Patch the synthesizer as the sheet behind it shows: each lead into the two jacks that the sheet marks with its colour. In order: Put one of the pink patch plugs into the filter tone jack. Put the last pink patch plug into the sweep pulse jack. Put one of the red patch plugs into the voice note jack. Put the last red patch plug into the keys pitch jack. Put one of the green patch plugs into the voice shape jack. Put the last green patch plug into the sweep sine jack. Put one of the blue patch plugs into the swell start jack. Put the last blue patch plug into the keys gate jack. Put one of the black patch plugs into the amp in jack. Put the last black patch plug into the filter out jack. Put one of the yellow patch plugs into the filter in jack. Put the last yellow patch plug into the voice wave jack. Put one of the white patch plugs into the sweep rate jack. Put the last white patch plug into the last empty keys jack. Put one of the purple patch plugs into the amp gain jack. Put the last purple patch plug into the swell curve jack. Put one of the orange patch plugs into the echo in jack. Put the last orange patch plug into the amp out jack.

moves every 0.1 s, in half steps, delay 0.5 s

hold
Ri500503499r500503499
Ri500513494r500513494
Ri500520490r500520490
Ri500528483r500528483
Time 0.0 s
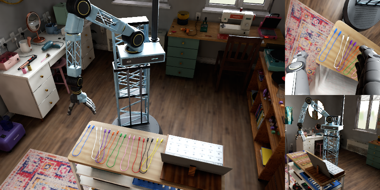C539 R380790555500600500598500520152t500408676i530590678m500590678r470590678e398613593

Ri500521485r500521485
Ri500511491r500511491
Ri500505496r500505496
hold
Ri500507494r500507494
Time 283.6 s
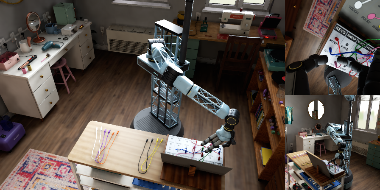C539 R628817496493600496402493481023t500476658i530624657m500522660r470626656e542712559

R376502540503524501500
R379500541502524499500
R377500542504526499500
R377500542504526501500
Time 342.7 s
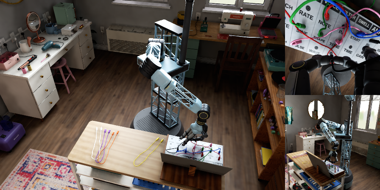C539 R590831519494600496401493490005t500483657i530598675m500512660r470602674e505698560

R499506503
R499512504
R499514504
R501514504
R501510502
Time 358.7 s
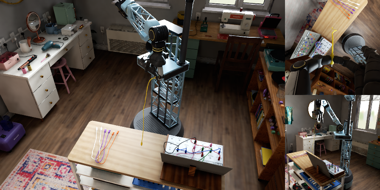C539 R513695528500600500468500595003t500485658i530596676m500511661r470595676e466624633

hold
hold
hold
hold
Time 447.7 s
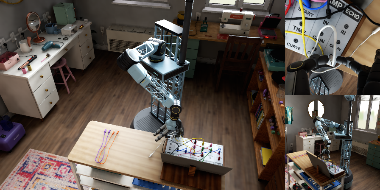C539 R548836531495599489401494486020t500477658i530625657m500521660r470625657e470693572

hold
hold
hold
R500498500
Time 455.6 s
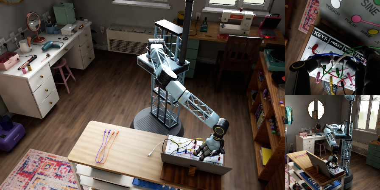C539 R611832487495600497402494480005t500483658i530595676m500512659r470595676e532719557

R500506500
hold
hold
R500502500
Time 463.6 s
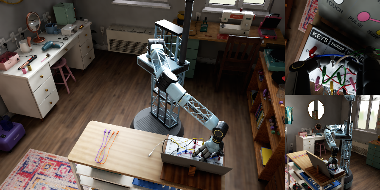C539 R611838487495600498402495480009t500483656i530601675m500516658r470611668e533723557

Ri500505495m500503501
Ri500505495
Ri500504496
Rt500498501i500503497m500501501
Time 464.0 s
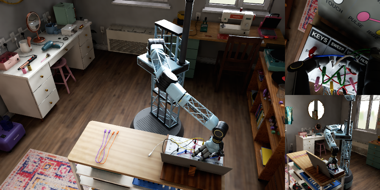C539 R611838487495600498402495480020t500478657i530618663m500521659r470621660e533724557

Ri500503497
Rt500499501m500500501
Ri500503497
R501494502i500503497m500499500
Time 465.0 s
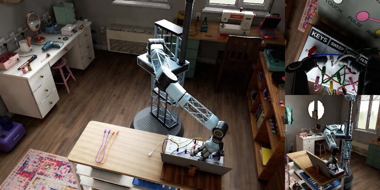C539 R611837487495600498402495480027t500474659i530616665m500524661r470624657e532723557

R468406518i500505496
R443438531503498501500i500505496
R416470545503496501500i500505496
R396490554502488499500i500504496
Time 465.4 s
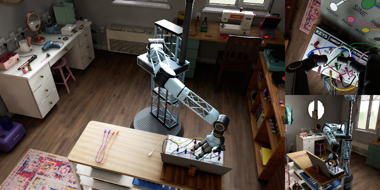C539 R610822488495600497402495480025t500474659i530616664m500523660r470624657e529714557

R387498557501476497500
R386500560504466499500
R387502559504460499500
R388502555504458499500
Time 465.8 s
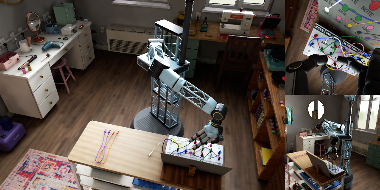C539 R602804493495600497402494479025t500475658i530621660m500523660r470624657e519700559

R384500550504458499500
R383500535504458499500
R380502515504458501500
R375504502504458501500
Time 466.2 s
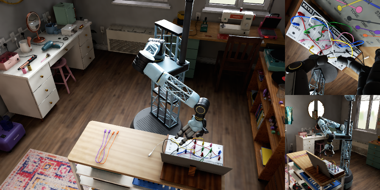C539 R578804505496600497408495461024t500475658i530624657m500523660r470624657e494691564

R375504496503460501500
R375502494502460499500
R375502494502458499500
R379504494503460501500
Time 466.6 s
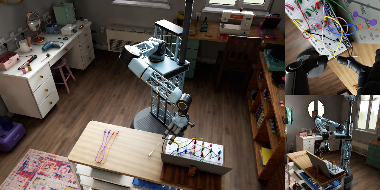C539 R554804514499600497425497434024t500475658i530624657m500523660r470624657e470687574

R390502495503464501500
R416502496503472501500
R448502497503482501500
R477500500501492502500
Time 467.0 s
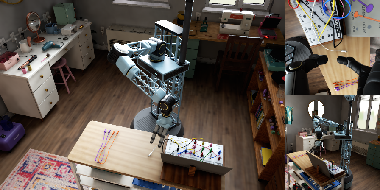C539 R524805513500600498452499412024t500475658i530624657m500523660r470624657e447689588

hold
R498500501
R500500500500500500500
R500500500
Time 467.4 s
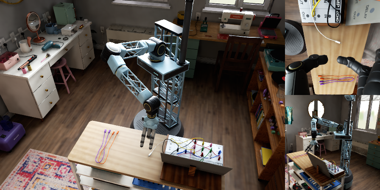C539 R505805512500600500472500404024t500475658i530624657m500523660r470624657e438692595

hold
R499506503
R501516508502498499500
R500536519504492499500
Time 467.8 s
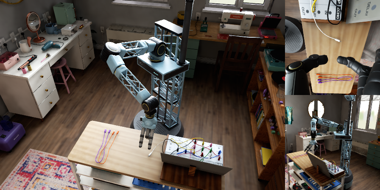C539 R504805512500600500473500404024t500475658i530624657m500523660r470624657e437692595

R498562530506486500500
R498580537508484499500
R501586540510484499500
R500586540510482499500
R500586540508482499500
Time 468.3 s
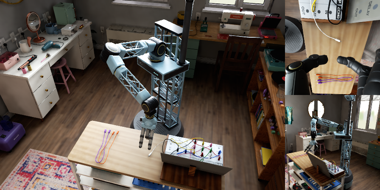C539 R504807513500600501474501404024t500475658i530624657m500523660r470624657e437692595

R498580535508484499500
R496570525508486499500
R495560515504490501500
R496550506
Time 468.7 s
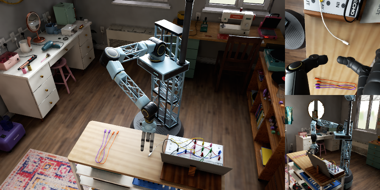C539 R504822520501600507484507401024t500475658i530624657m500523660r470624657e436701594

R492538507500498500500
R483522512
R474510518
R472502523
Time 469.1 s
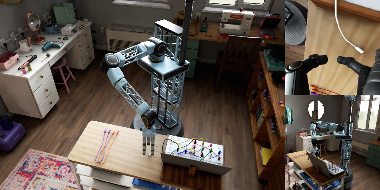C539 R504839528500599513497513401024t500475658i530624657m500523660r470624657e436712591

R473500525e473502527
R473500527e475498526
R477500530
R477500530
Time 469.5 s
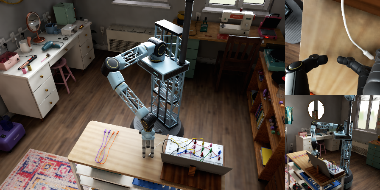C539 R502848530500599514499514401024t500475658i530624657m500523660r470624657e435717591

R482500526
R487500517
R495494510
R499484504t500504498i500497502m500493497r500498502
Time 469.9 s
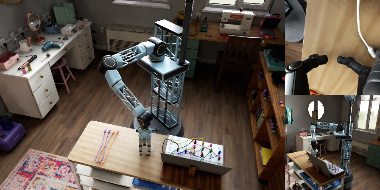C539 R496848535500599514499514401024t500475658i530625657m500523660r470624657e430717596

R501466497t500501500i500501500m500499500r500501500
R502450489497498499500t500503499i500500501m500496498r500499501
R508450468491492499500t500507497i500496503m500489495r500494505
R516460439480482499500t500499501i500499500m500500501r500500499
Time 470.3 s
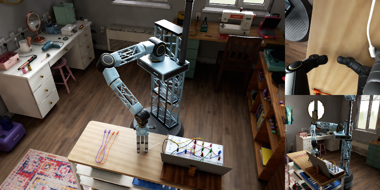C539 R492848540500599514499514401024t500475658i530625657m500523660r470624657e427715600

R525474417474474499500t500499502i500502498m500504503r500502498
R526480408470472498500t500497502i500505496e509506488
R522484420473476495500i500505496e502510495
R513490448480482497500i500504496e498508501
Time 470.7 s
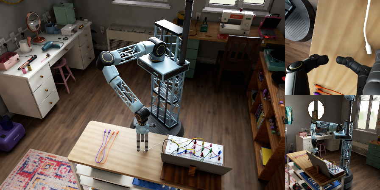C539 R492842539500599513500513401020t500477657i530625657m500520659r470624657e426710602

R507494472489490498500e500502500
Re500502500
Ri500504496
R500500500
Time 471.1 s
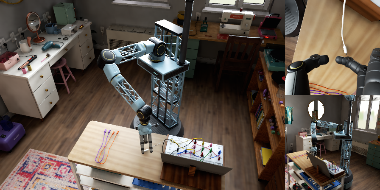C539 R497835521501600493519493402019t500478658i530622660m500520660r470625657e429708599

hold
R502504499
R502512499500498500500
R501528496500496500500
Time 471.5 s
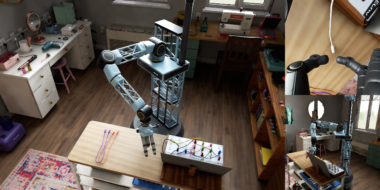C539 R498834515503599487525487404020t500477658i530621660m500520660r470625656e429709599

R501546491498494501500
R500558489498494501500
R503558490500494500500
R502546493
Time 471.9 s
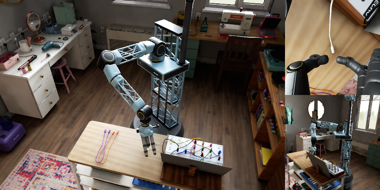C539 R499834515503599487525487404020t500477658i530621660m500520660r470625656e429709599

R499536498e502532495
R498522501
R500514500
hold
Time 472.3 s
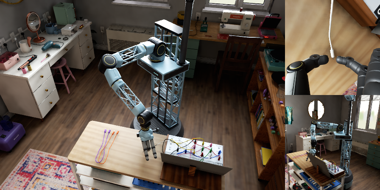C539 R499846513504599487529486405020t500477658i530621660m500520660r470625656e431717596

hold
Rt500501501i500503497m500498500
Rt500505500m500495500
Rm500495500
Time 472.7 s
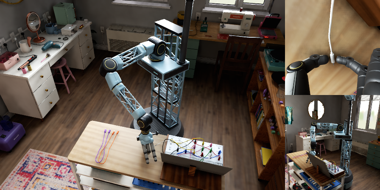C539 R499852512504599487530486405020t500477658i530621660m500520660r470625657e431722595

Rt500504500i500504496m500495500
R501500502t500503500m500495500
Rt500503500m500495500
R500500500t500504500m500495500
Rt500500499m500498498
R500498500t500502498i500502498m500495497r500496503
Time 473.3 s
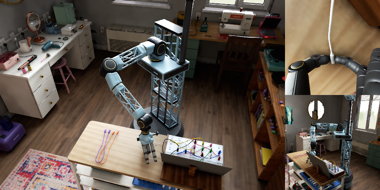C539 R499852512504599487530486405013t500480658i530620661m500517660r470625657e431722595

R500492500i500500499m500494496r500495505
R500480500t500504498i500499501m500493497r500494505
R500462500i500499501r500492506
R500448500t500505498i500499500m500493497r500492506
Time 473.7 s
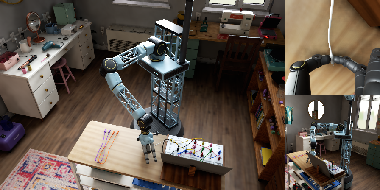C539 R499852512504599487530486405006t500483658i530620661m500513661r470625657e431722595

R499454503t500506497i500498501m500492496r500492506
R498470501i500498502m500491495r500492505
R500488500t500507497i500493505m500490495r500492505
R502496499t500507496i500492505m500489494r500493504
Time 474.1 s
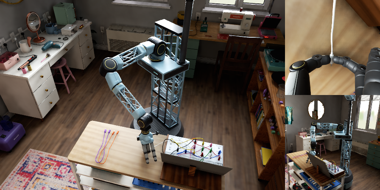C539 R499850512504599487529486405005t500483658i530616664m500511660r470621660e431720595

Rt500508496i500495504m500488494r500493504
Ri500495503m500487493r500494504
Rt500509495m500486492r500494503
R500492500500502500500i500502498r500499501
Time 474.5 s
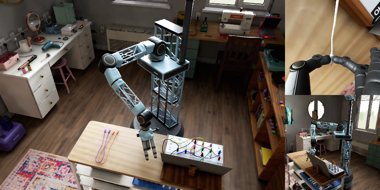C539 R499841512504599487529486405005t500483658i530615665m500511660r470610668e430714596

R500480500500508500500t500510494i500509494m500485491r500503498
R503462501502524499500i500512492m500484491r500505497
R508448504502544499500t500511494m500484490
R517448507503558501500i500507495m500483490r500503498
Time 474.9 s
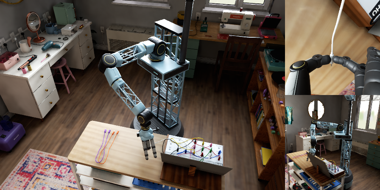C539 R499841512504599487529486405004t500484658i530609670m500511660r470602673e430714596

R529458509503566501500
R536470513504568499500t500512492i500504497m500481488e523480481
R541480513504570499500r500499501e524490479
R542488517503572497500
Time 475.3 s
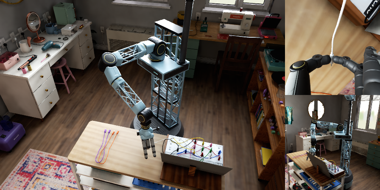C539 R499836512503599487522486403004t500484658i530607671m500511660r470602673e431711597

R543492514499570496500t500513492i500502498m500479487r500498501
R540492516494566496500
R533492516484556497500t500514491i500502498m500478485r500498501e503502497
R529494515476548498500e480538509
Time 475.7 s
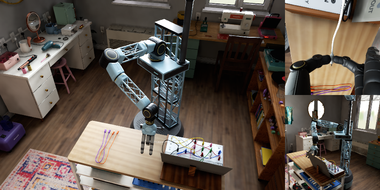C539 R506827515496599489469489406004t500484658i530610669m500511661r470605671e436703593

R526494514471544497500t500515490i500504497m500477484r500497502e467576516
R526496512468544501500e471598513
R527496511465544504500t500516490m500476483r500497502e491582499
R530496513463544505500e517552481
